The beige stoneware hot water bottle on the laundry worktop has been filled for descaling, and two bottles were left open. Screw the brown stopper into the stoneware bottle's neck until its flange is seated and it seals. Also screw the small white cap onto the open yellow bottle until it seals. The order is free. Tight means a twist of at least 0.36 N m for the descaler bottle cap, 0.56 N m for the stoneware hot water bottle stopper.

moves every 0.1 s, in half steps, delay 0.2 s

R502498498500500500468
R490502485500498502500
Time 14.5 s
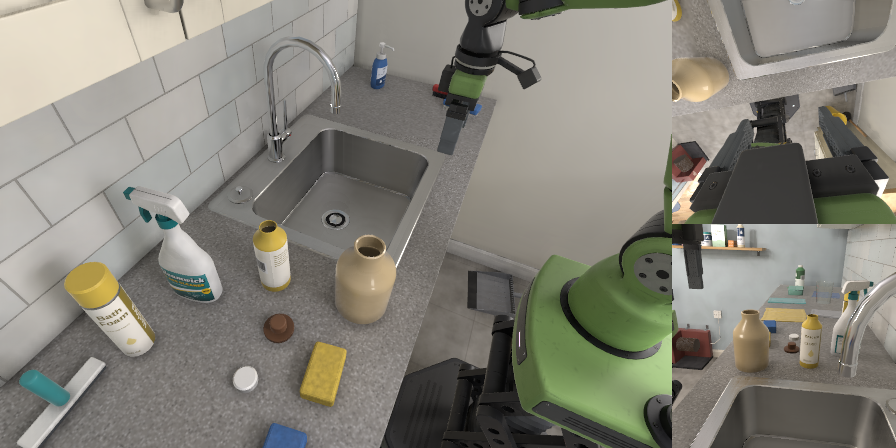C547 R560595397500600500543500590094e599515350

R469508464501494504500
R447514441503490506500
R430520422505488509500
R420524415505486511500
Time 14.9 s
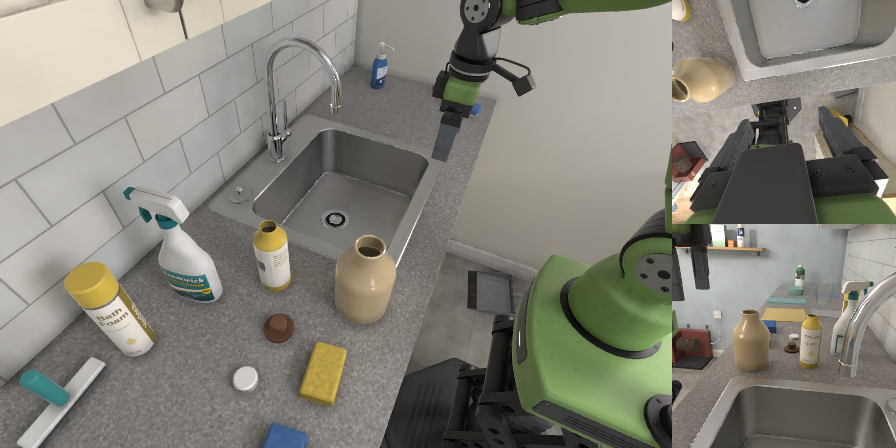C547 R553597390498600501539500592079e598515347

R419526413503482510500
R421526413502482512500
R420528415504482515500
R419530415504480515500
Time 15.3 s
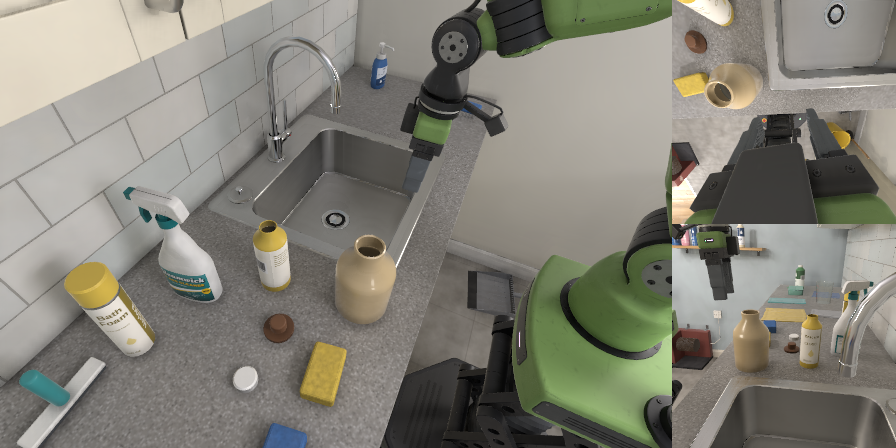C547 R535603371490599503528500596062e593515343

R419532415502478514500
R418532417502478514500
R418534417502480516500
R418536417500480516500
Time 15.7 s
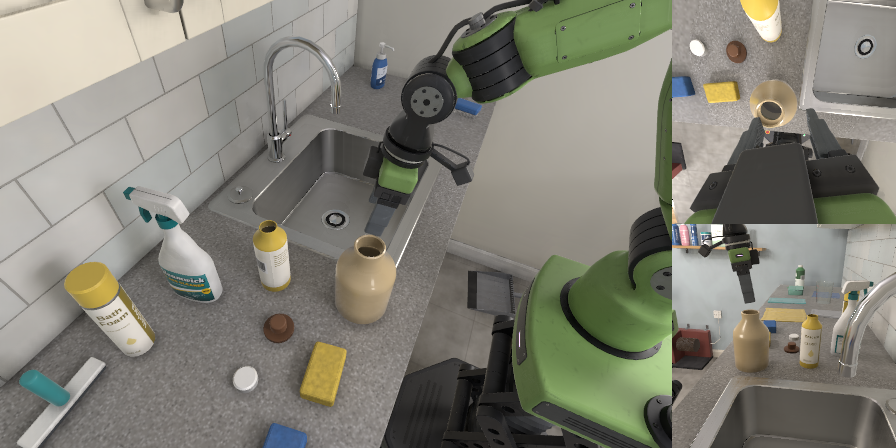C547 R517610352479598503512500599062e584518341

R418538417500478514500
R418542421500480514500
R420544421500482516500
R421548425500482514500
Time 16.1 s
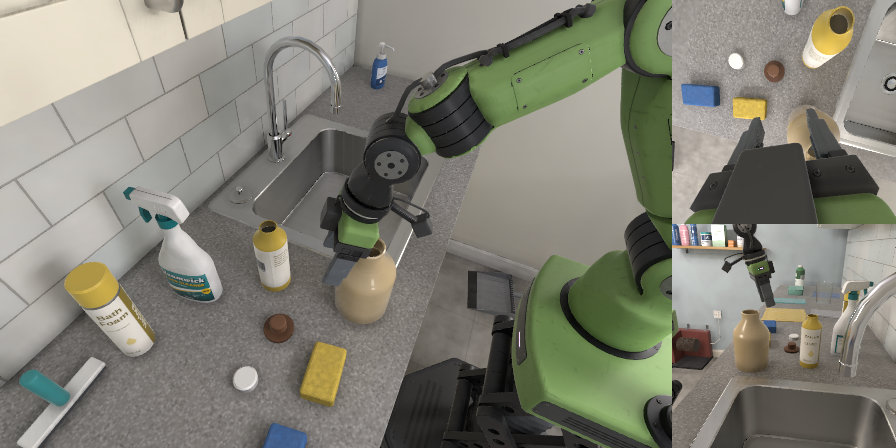C547 R499620334469595499497500600062e570526337

R421552427498482514500
R424556433498484512500
R429562440499488510500
R440562454499492508500
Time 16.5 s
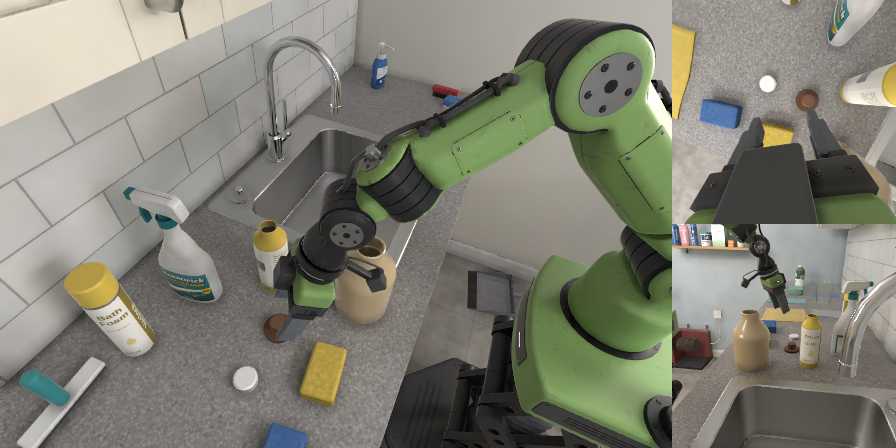C547 R481632317461592494484500599062e556539331

R454560468
R466552481
R477542493
R488526500
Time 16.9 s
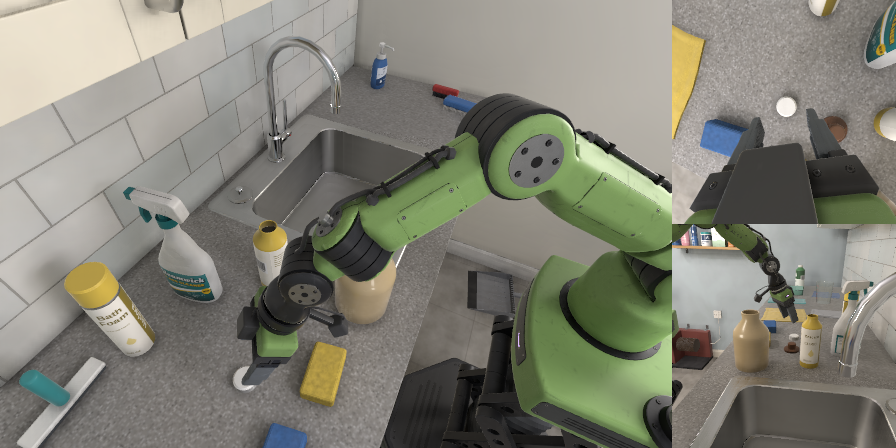C547 R470645308459591492481500598062e546554326

R496510501
hold
hold
hold
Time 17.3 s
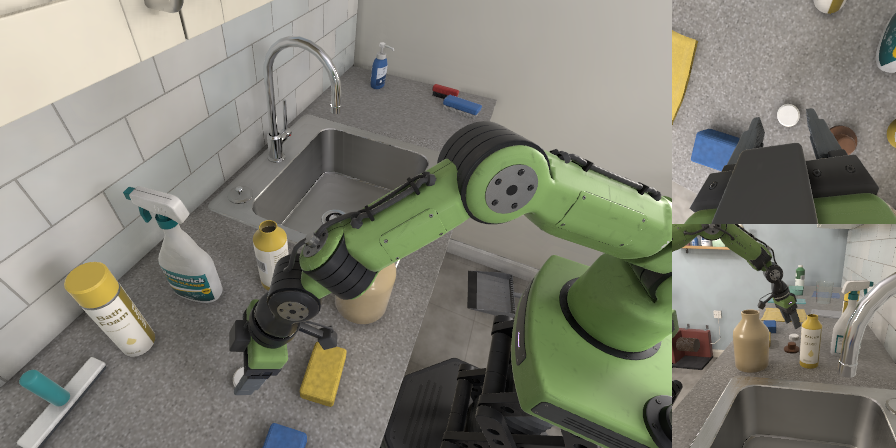C547 R468649308459591492481500598062e544558325

hold
R504496503
R506494503
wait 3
R498514502
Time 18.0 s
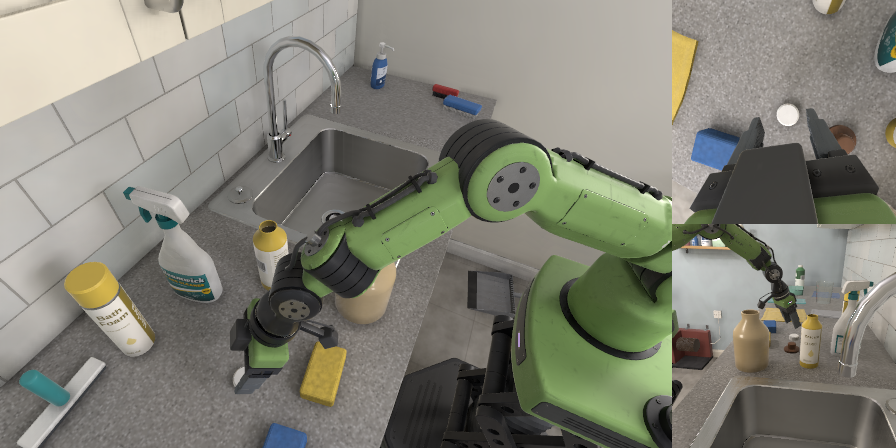C547 R469649308459591492481500598062e545557325

R492532503
R490540503
R492538503
R496532501
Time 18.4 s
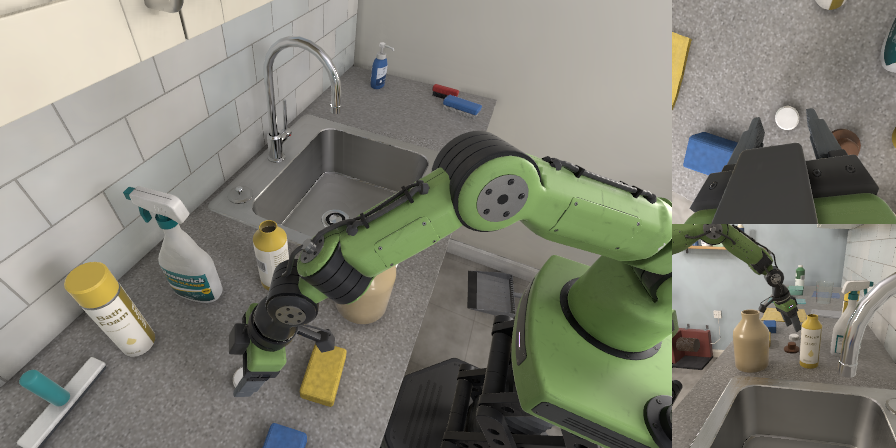C547 R467655308459591492481500598062e542563325

R500526502
R502520500
R502514500
R502506500
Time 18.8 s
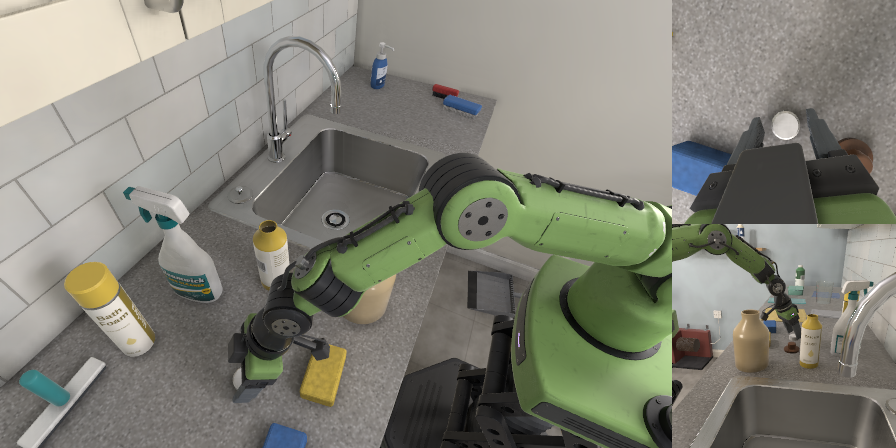C547 R466661308459591492481500598062e541568324

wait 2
R504496503500500500460
R504498503500500500460
R502498500500500500460
hold
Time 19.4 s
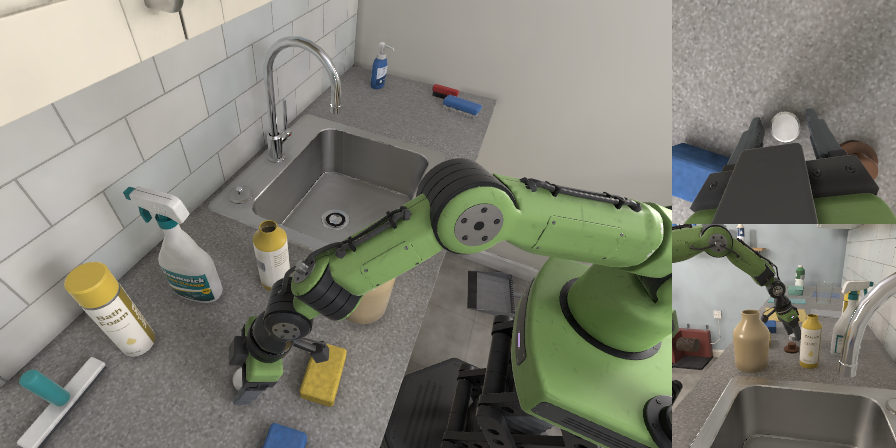C547 R466663308459591492481500598062e540569324

R504496501500500500460
R504496503500500502490
R502496502500500502490
R502496500500500500490
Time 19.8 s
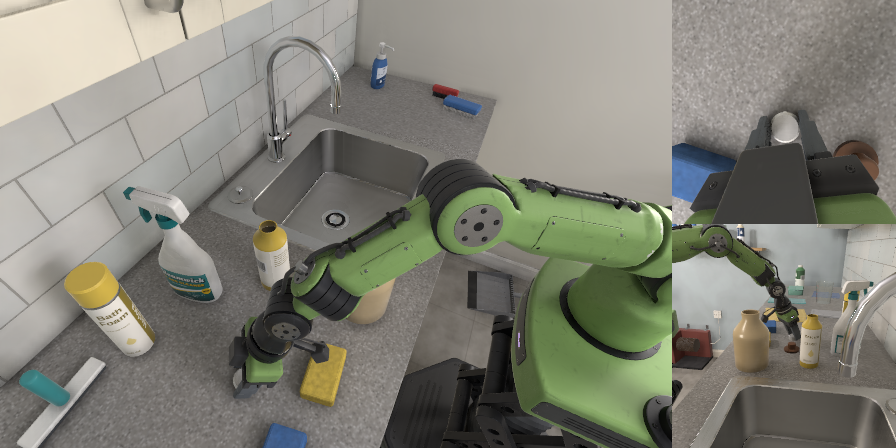C547 R465663308458591492481500598041e540569324

hold
hold
hold
hold
hold
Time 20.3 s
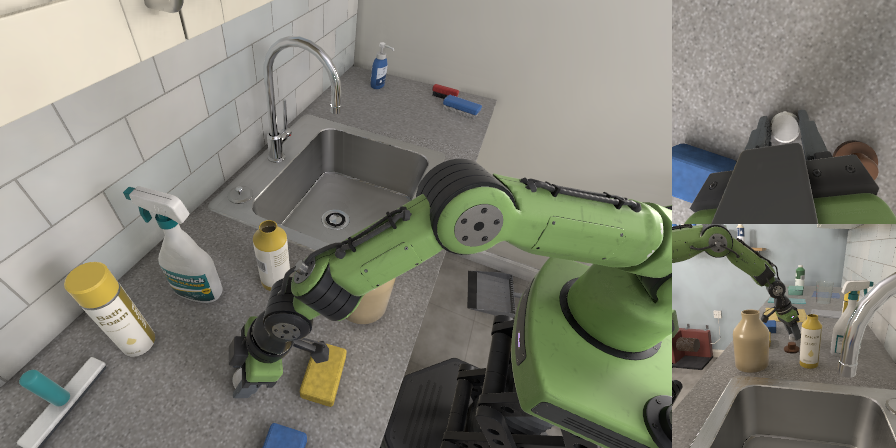C547 R465663308459591492481500598041e540569324

R503472504500494502500
R505446509499488504500
R507420523497482506500
R509404540497476508500
R511400556495468509500
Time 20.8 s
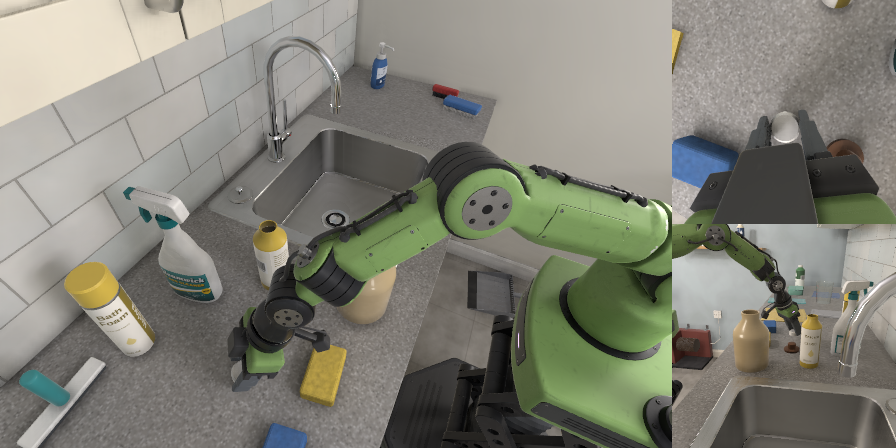C547 R466653311457589488473500596041e543561328

R513406568495464509500
R514412578495462509500
R517420585493462509500
R518428591492462511500
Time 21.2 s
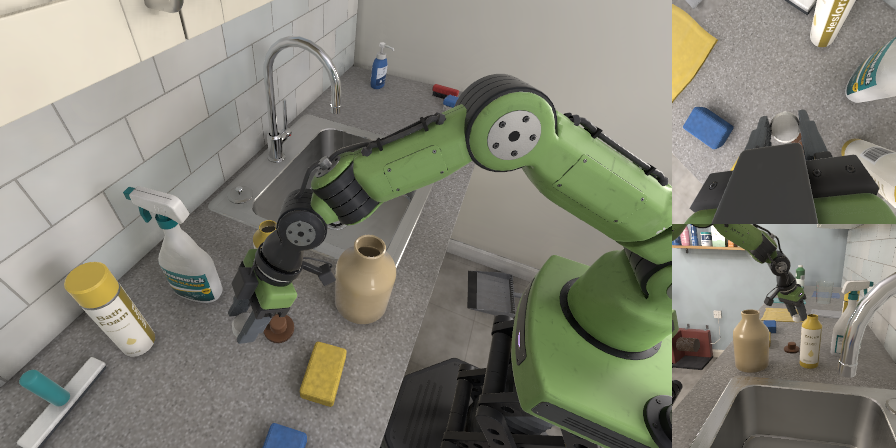C547 R468633324455586474450500586041e551549342

R520432593492464511500
R520440593491468507500
R518450591491474505500
R517464583495480505500
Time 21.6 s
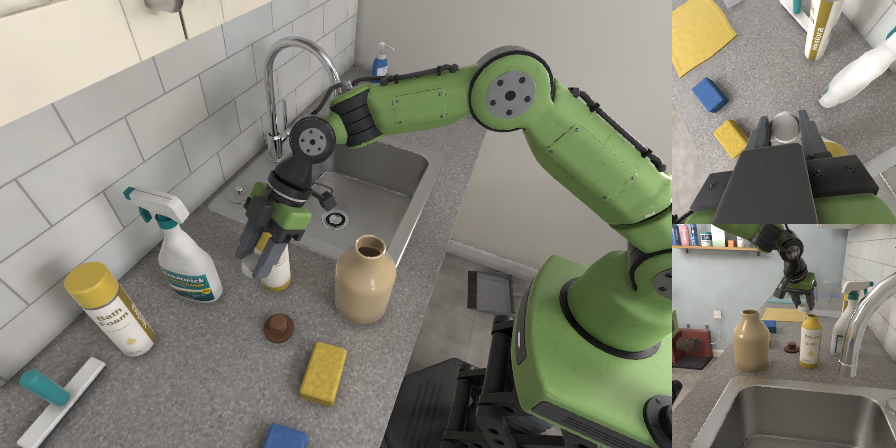C547 R471618344459581458429500571041e556552359

R517474573497488504500
R513488556
R511500540
R507504521
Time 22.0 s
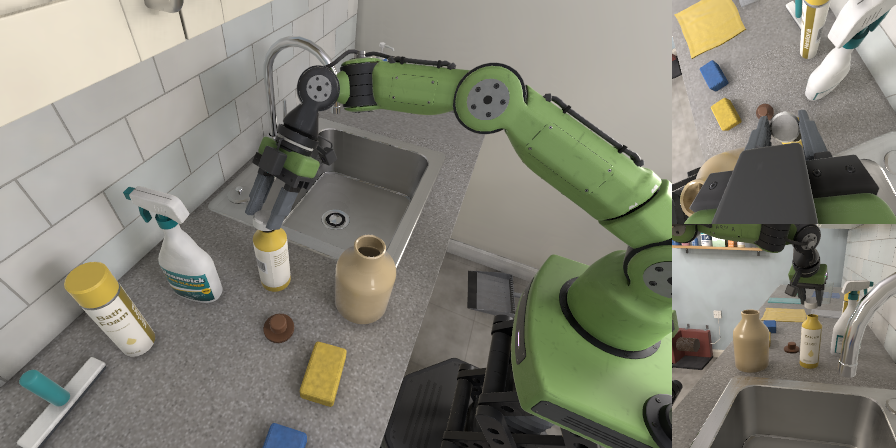C547 R474613360461579452423500563041e558561370

R503500506
hold
hold
hold
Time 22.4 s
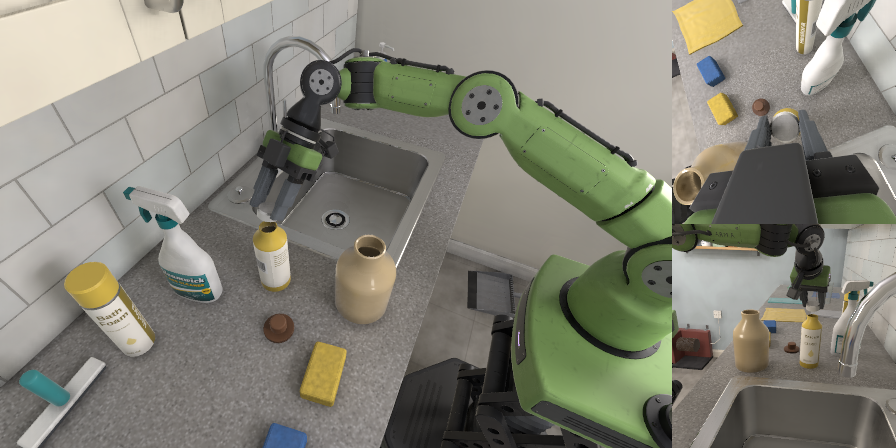C547 R474613363461579452423500563041e558564371

hold
hold
R504498497
hold
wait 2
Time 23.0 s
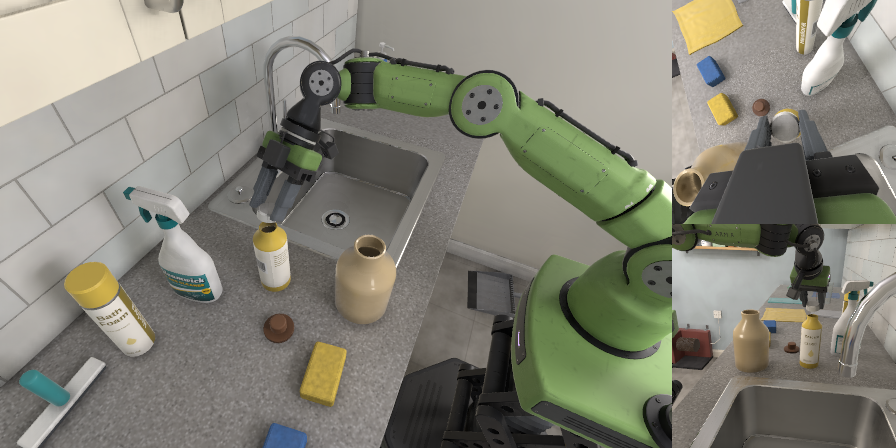C547 R474614362461579453423500563041e558563371

R502512500
R502526498
R504526499
R504516499
R502506498
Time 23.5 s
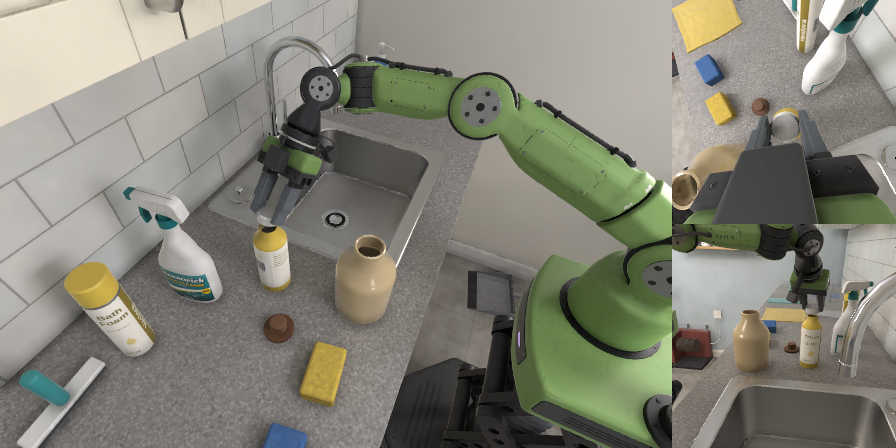C547 R474617362461579452423500563041e558564371

R501502496
R499500494
R497498492
R497500494507500495500
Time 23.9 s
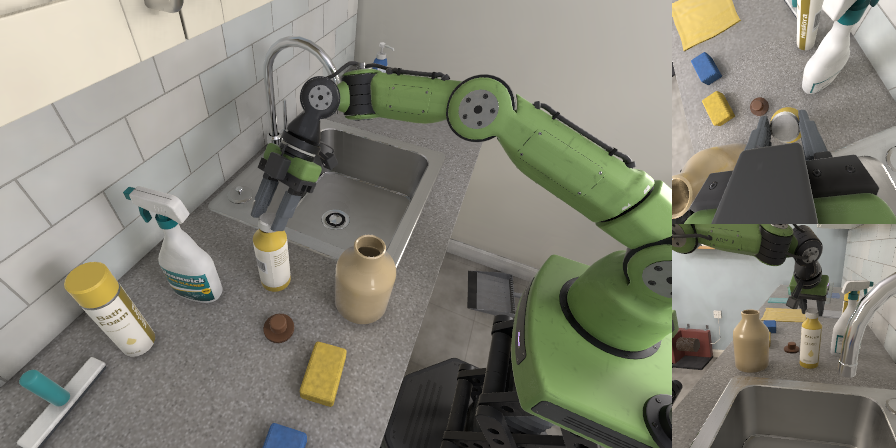C547 R474619361461579452423500563041e557565371

R501502496513500490500
R501502496516500488500
R501502496516500486500
R503504496516500486500
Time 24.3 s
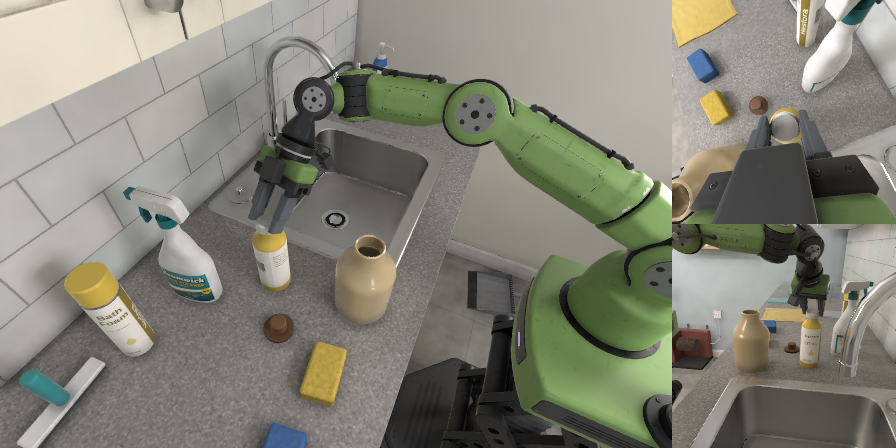C547 R473620361465584458423500563041e554565366

R504506499513500490500
R506504501507500495500
R506502503502500498500
hold
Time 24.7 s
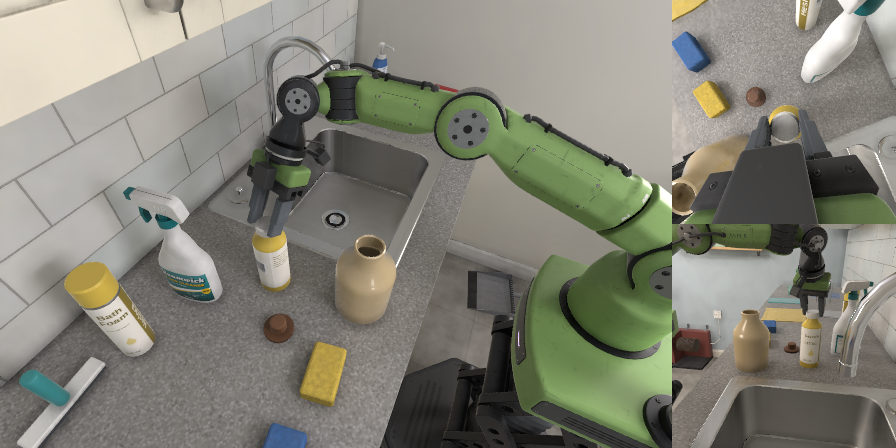C547 R473621360473590467423500563041e551566362

hold
R504498499
hold
R504500499
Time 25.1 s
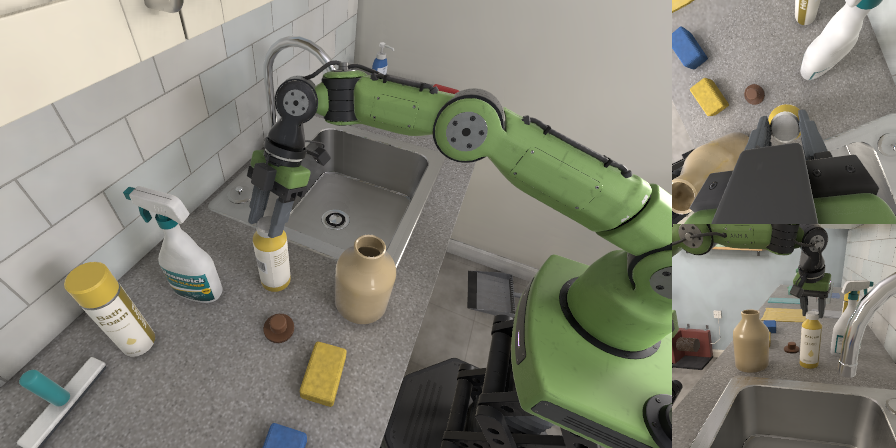C547 R473622361473591467423500563041e551566362

R504506499
R504510501500506500500
R502512500500536500500
R500514502500568500500
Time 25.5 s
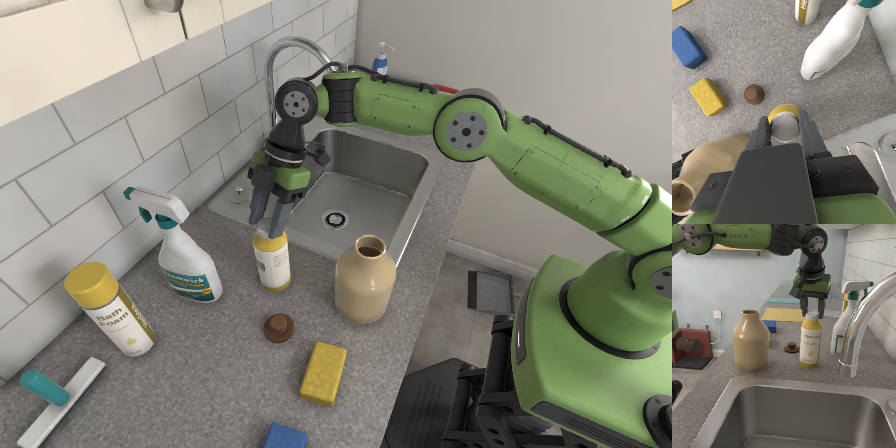C547 R473622361473591468423500564041e551565362

R501516504500584498500
R501516504500588498500
R503516504498588498500
R503516504499588496500
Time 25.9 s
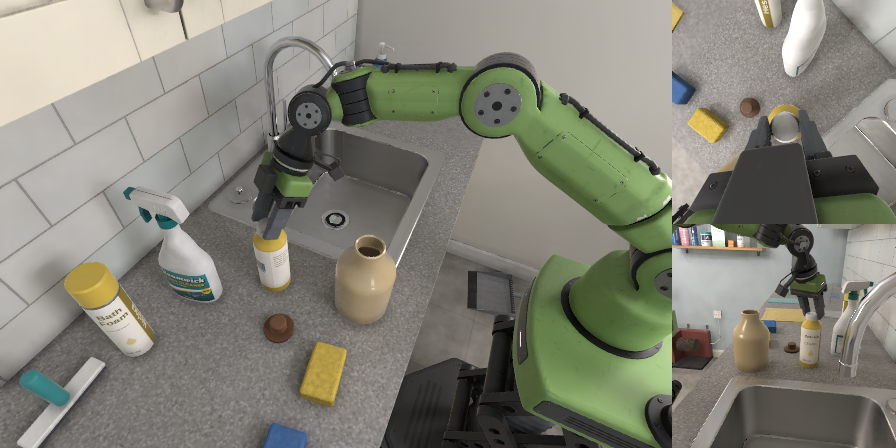C547 R473622361460590484463499593041e556548353

R505516505499588496500
R507516505498588498500
R507516505498588498500
R508516503498588498500
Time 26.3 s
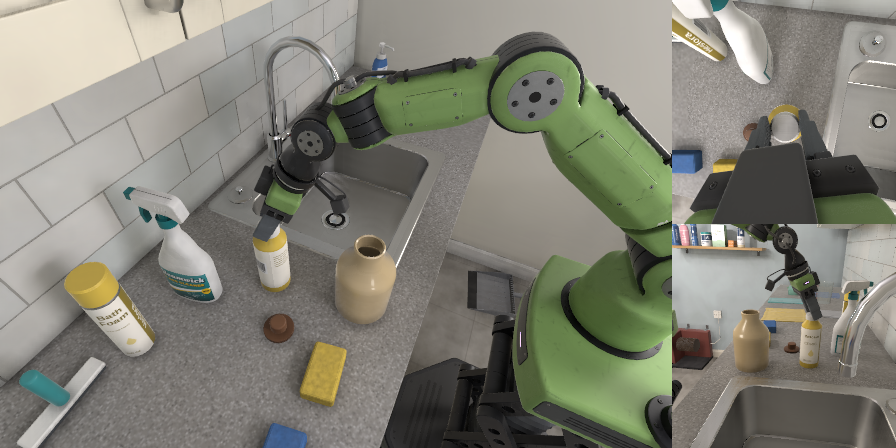C547 R473622363458590512527500596041e555543342

R508516503498588498500
R509516505496586497500
R509516505496586497500
R508516503498582500500e452624463
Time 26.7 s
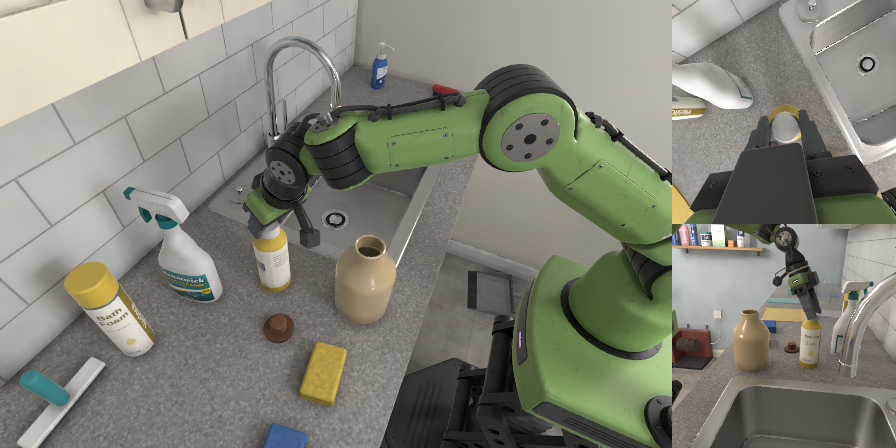C547 R473623364474590535580500560041e546554330

R506506499500552500500
R506498499500520500513
R504496501
hold
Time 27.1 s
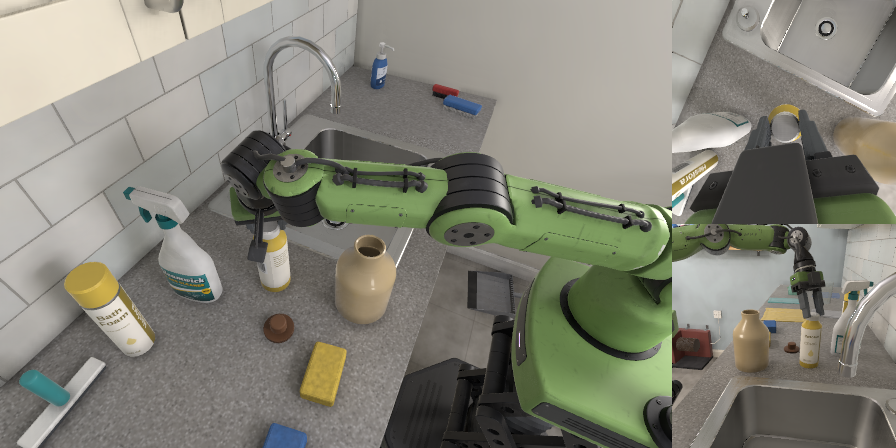C547 R474623364493590542598500518041e540570325

R504494499
hold
hold
R504498503500496500500
